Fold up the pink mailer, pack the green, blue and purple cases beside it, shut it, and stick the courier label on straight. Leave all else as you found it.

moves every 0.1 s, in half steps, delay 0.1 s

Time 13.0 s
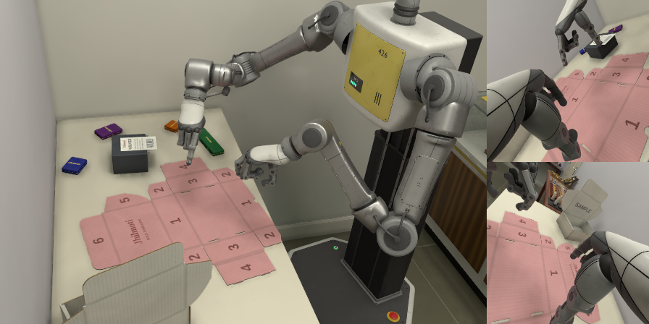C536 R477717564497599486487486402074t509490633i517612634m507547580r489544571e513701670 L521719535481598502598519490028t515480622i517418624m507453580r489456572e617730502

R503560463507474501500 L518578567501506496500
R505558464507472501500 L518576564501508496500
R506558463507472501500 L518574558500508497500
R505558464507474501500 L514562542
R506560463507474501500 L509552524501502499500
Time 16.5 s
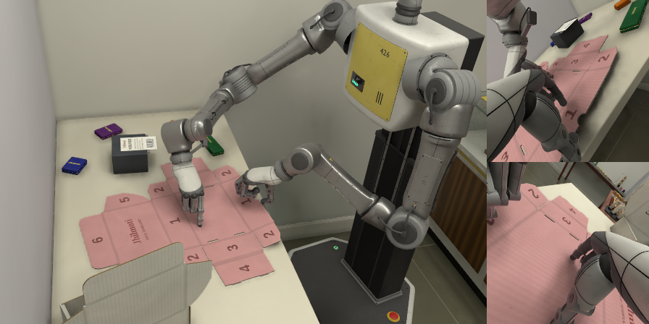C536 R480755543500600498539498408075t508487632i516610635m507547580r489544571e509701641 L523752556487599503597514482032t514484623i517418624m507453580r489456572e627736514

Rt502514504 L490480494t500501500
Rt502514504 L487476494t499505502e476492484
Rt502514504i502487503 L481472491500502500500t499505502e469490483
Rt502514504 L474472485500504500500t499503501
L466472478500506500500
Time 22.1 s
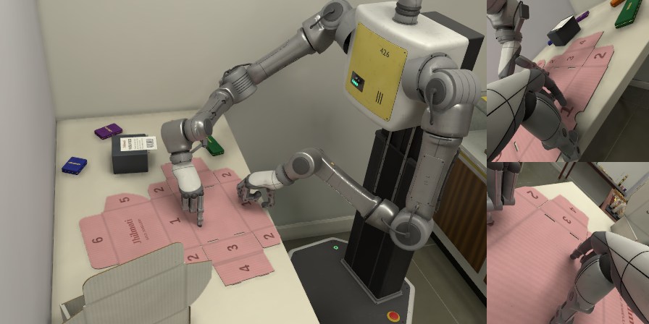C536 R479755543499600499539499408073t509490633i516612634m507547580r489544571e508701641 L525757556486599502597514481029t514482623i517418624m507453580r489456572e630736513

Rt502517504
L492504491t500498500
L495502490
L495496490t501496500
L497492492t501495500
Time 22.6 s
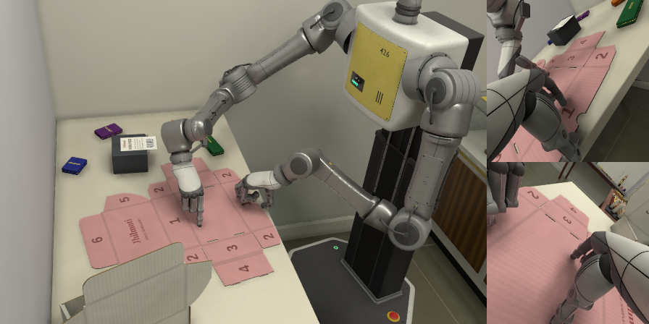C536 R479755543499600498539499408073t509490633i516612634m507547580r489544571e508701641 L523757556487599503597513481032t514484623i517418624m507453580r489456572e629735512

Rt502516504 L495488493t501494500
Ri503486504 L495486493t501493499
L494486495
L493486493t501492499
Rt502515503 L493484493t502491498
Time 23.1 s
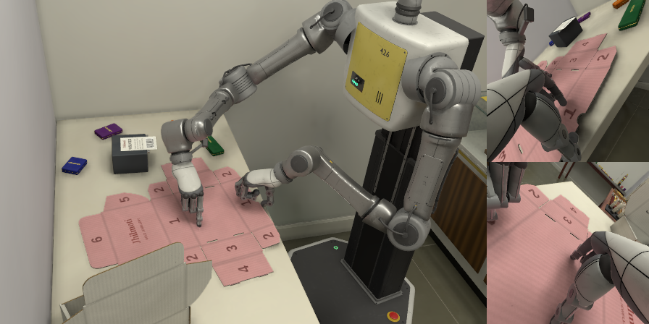C536 R479755543499600499539499408072t509490633i516611635m507547580r489544571e508701641 L523754555487599503597513481032t514484623i517418624m507453580r489456572e628735512

Ri504487503 L493484493
Ri504488503 L491484492t502490498
L488480492t502489498
L488480495t500498500
Rt502516504 L487476494t499504501
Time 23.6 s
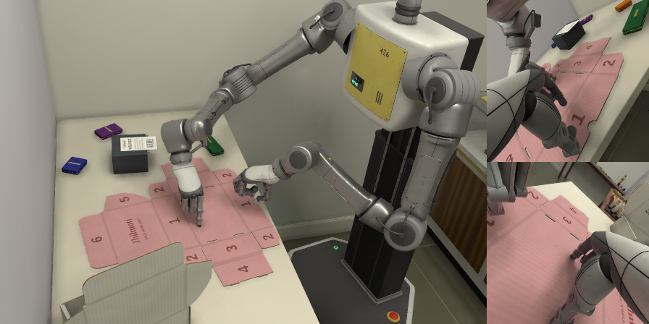C536 R479755543499600498539499408074t509489633i516611634m507547580r489544571e508701641 L522750554487599503597514481023t516475621i517418624m507453580r489456572e625734511

L484474491500502500500t499505501
Ri503487503 L475472486500504500500
L468472479500506500500t500502500
L458480469500510500500
L455490460500516500500
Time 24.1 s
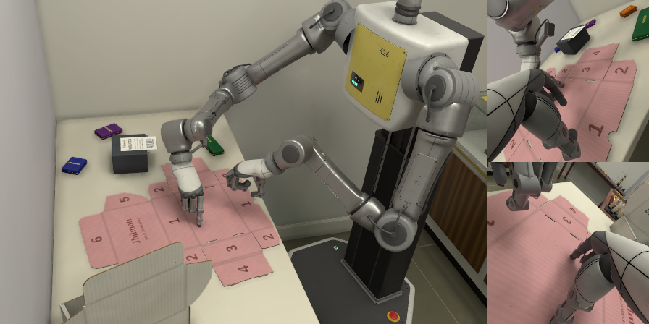C536 R479755543499600498539499408073t509490633i516611634m507547580r489544571e508701641 L516743551487599503597514478027t515480622i517418624m507453580r489456572e617732507

L460506454501522501500
L469522451500526500500
L474526453500526500500
L482520457501522501500
L514500469501508501500
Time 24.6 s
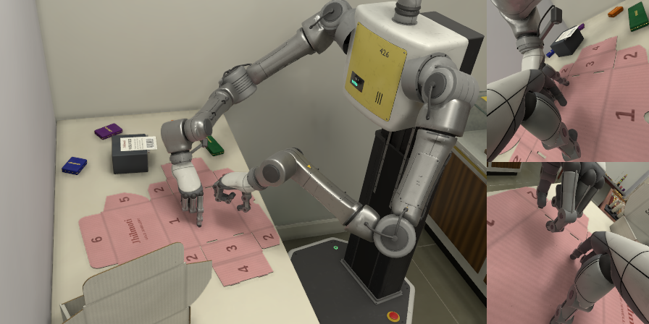C536 R479755543499600498539499408073t509490633i516611634m507547580r489544571e509701641 L506746538488599505589513457028t515480622i517418624m507453580r489456572e611724492

L550480483500494500500
Rt502515503 L567472487500486500500
L569472486500486500500
L567470476501490499500
L567468463
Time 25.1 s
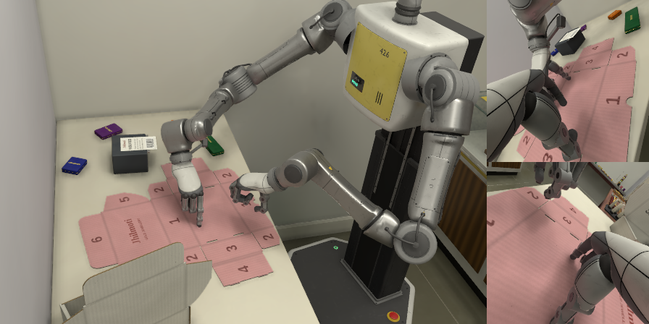C536 R479755543499600498539499408074t509489633i516611634m507547580r489544571e508701641 L520740533486599505591515462028t515480622i517418624m507453580r489456572e622724487

L566472452
L563478447499502499500
L540488464
L515496486
Rt502516504 L500500500501500499500
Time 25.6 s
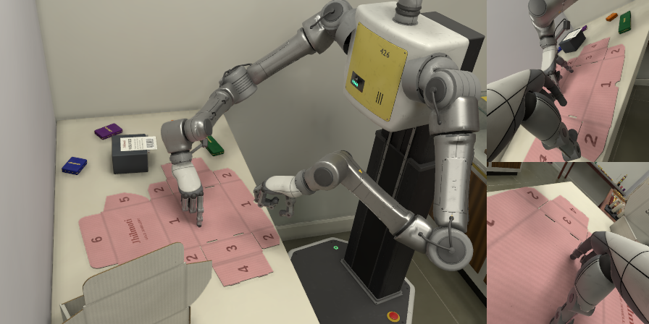C536 R479755543499600498539499408074t509489633i516611634m507547580r489544571e508701641 L535734523486599505592514462028t515480622i517418624m507453580r489456572e638718478

hold
hold
L481508542500492500500
L466516587500484500500
Ri503487503 L458518605499480499500
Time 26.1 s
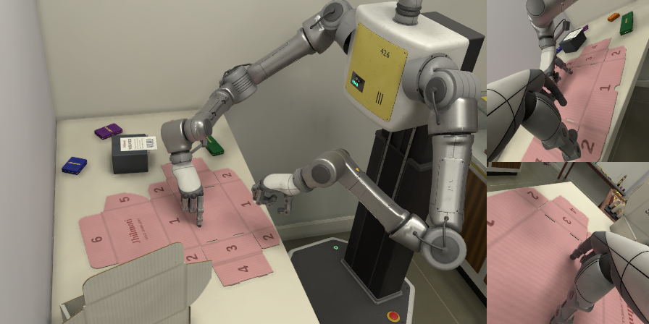C536 R479755542499600498539499408073t509490633i516611634m507547580r489544571e509701641 L533735526487599505592514465028t515480622i517418624m507453580r489456572e636721481

L460520603499482499500
L472532592500484500500
L488546577500488503500
R506532505 L505566555
L515578535500498500500
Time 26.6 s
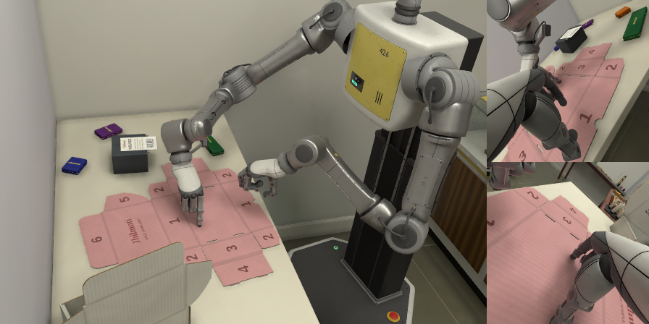C536 R479755543499600498539499408073t509490633i516611634m507547580r489544571e508701641 L525745554486599503597514480028t515480622i517418624m507453580r489456572e625733507

L514568515
L506548502
L501526499
hold
hold
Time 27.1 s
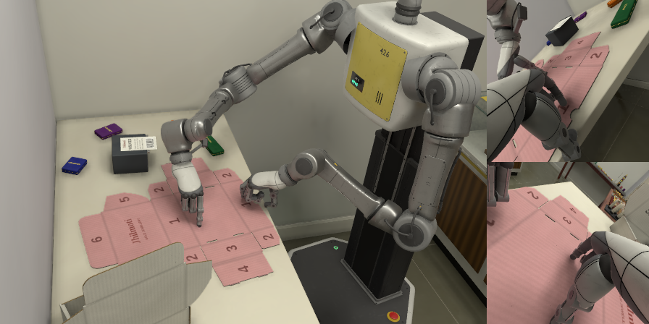C536 R479755543499600498539499408073t509490633i516611634m507547580r489544571e508701641 L527757557487599502597514480028t515480621i517418624m507453580r489456572e632735512

Rt502514503 L493504496
L488502492
L485502490
L485502490501502501500t500500501
L485502490
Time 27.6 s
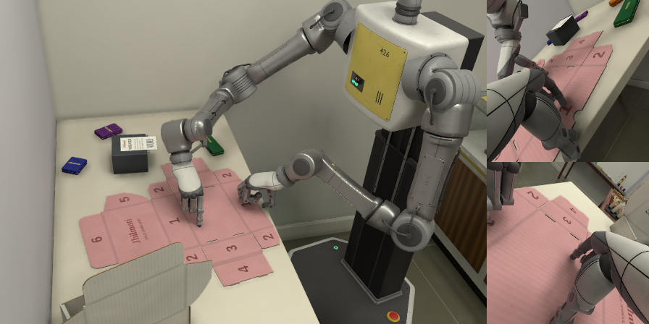C536 R479755543499600498539499408073t509490633i516611634m507547580r489544571e508701641 L525757556487599503597513480028t515480621i517418624m507453580r489456572e631735511

L488502489t500501502
L491502489
L492502491t500498501
L495500490t500497501
Ri504486504 L495494490499502501500t501496501
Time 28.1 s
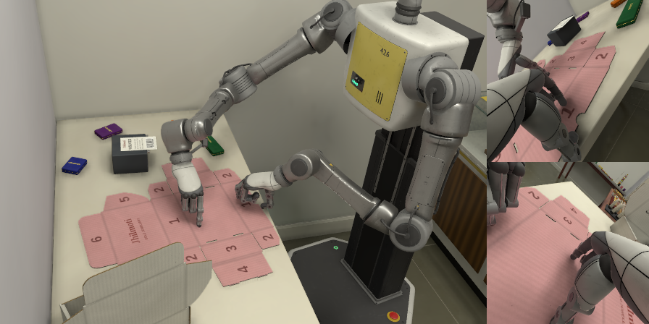C536 R479755543499600498539499408073t509490633i516611634m507547580r489544571e508701641 L523757555487599503597514480031t514483623i517418624m507453580r489456572e629735511

L494490492t501495500
L495488493
L495486493t501493499
Ri505487503 L493486493t501492499
L493486493t502492498
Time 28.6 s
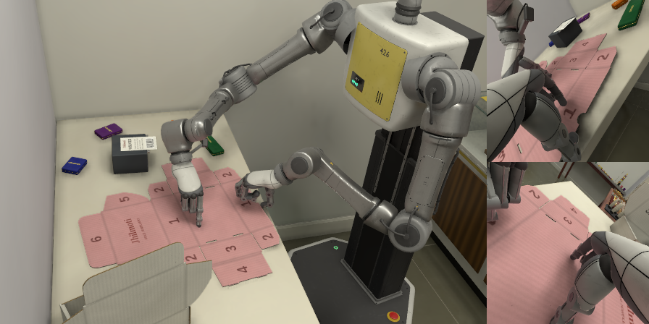C536 R479755542499600499539499408073t509490633i516611635m507547580r489544571e508701641 L523754555486599503597514480032t514484624i517418624m507453580r489456572e628735510

L493486493t502491498
Rt502513503 L491484492t502490498
L491482492t502489498
Rt502512503 L487480491t502489497
Rt501511503 L484476491t502488497
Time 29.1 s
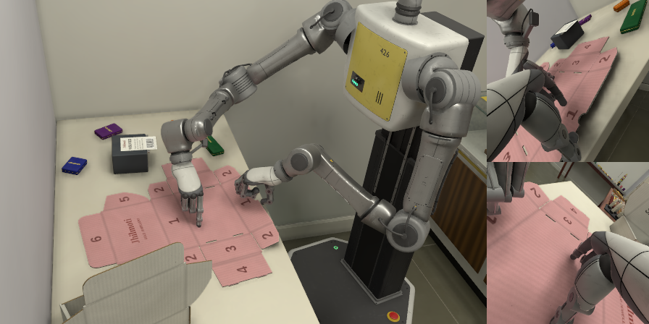C536 R479755542499600498538499408073t509490633i516611634m507547580r489544571e508701641 L523752554486599503597514480032t514484623i517418624m507453580r489456572e627734509

L485474492t500501500
Rt501510502 L484472491500502500500t499506502
L474472487500504500500
L465474479500508500500
L458480469500512500500
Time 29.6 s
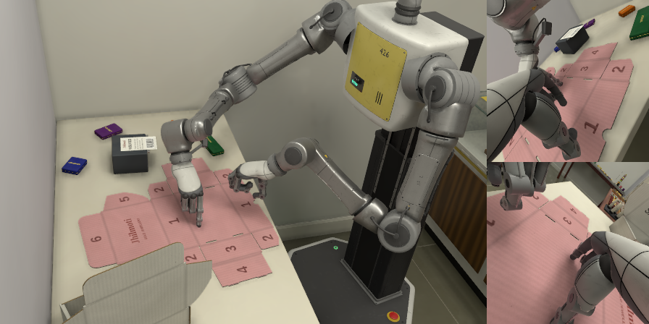C536 R479755542499600498538499408074t509489633i516611634m507547580r489544571e508701641 L516744551486599503596514478027t515479622i517418624m507453580r489456572e619732507

L456490459500516500500t500501500
L460506454500522500500
Rt501510503 L467522452500526500500
L473526455500526500500
Ri505487503 L485518460500522500500
